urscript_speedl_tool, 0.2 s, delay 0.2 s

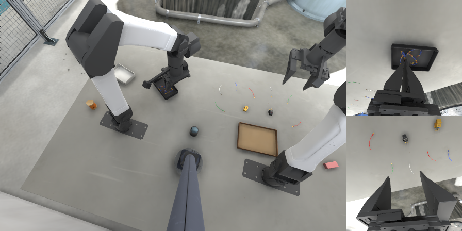R 465 502 364, -4 100 2, -94 -4 33, 75. L -27 588 409, 3 100 5, -47 -3 88, 3. Camera 623, 0 91 42, 100 0 0

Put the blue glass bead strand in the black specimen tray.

speedl(in_tool([0.000, 0.000, 0.000, 0.00, 0.00, 0.00]), a=5) # right
rq_move(0) # right
speedl(in_tool([-0.007, -0.001, 0.010, -0.01, -0.04, 0.00]), a=5) # left
rq_move(249) # left
